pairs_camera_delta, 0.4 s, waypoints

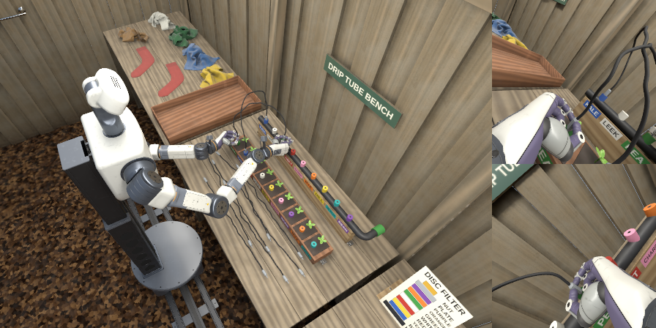R 198 -142 1621, 25 -65 72, 96 26 -11, 0, tips 18 36 105, 19 57 107, 7 45 63, -10 43 55, -22 42 50. L -36 -132 1713, 97 15 19, -1 83 -55, 0, tips 24 -39 105, 18 -59 109, 7 -45 63, -10 -43 55, -22 -42 50. Base. Camera 2204, -1 -60 -80

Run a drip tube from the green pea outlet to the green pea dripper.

R: position x=+2 y=+2 z=+0 rotation rx=-0.4 ry=-0.4 rz=+0.5 grip=+1 thumb thumb_x=+0 thumb_y=-1 thumb_z=+0 index index_x=+0 index_y=+1 index_z=+0 middle middle_x=+0 middle_y=+0 middle_z=-1 ring ring_x=+0 ring_y=+0 ring_z=+0 little little_x=+0 little_y=+1 little_z=+0 | L: position x=+0 y=+0 z=+2 rotation rx=-0.5 ry=-0.5 rz=+0.4 thumb thumb_x=+0 thumb_y=+1 thumb_z=+0 index index_x=+0 index_y=-1 index_z=+0 middle middle_x=+0 middle_y=-1 middle_z=-1 ring ring_x=-1 ring_y=-1 ring_z=-1 little little_x=+0 little_y=+0 little_z=-1 | base forward=+0 left=-1 turn_left=+0.0
